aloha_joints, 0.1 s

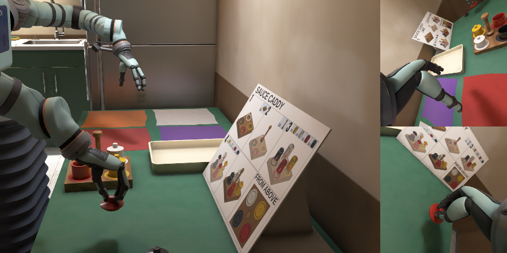R joints 36 91 -68 110 37 -33 84, 434 -435 94, 7 0 -100, 100 -7 7, 6, tips 13 29 105, 17 47 106, 3 49 106. L joints 58 72 -61 121 84 -57 36, 439 172 202, 0 0 -100, -70 72 0, 81, tips 13 10 103, 18 -89 104, 3 -89 105. Torso joints 313. Base. Camera 531 -1219 483, 8 95 -29, 100 -8 1
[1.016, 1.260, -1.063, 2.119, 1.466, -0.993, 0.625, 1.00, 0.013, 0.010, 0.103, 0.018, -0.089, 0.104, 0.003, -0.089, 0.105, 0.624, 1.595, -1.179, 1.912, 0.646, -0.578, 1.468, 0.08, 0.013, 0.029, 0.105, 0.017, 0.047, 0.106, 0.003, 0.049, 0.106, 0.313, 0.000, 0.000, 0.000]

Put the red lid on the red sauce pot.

[1.020, 1.264, -1.061, 2.122, 1.470, -0.996, 0.627, 1.00, 0.013, 0.010, 0.103, 0.018, -0.089, 0.104, 0.003, -0.089, 0.105, 0.611, 1.598, -1.162, 2.026, 0.603, -0.687, 1.573, 0.00, 0.013, 0.035, 0.103, 0.017, 0.044, 0.105, 0.003, 0.046, 0.105, 0.311, 0.000, 0.000, 0.000]
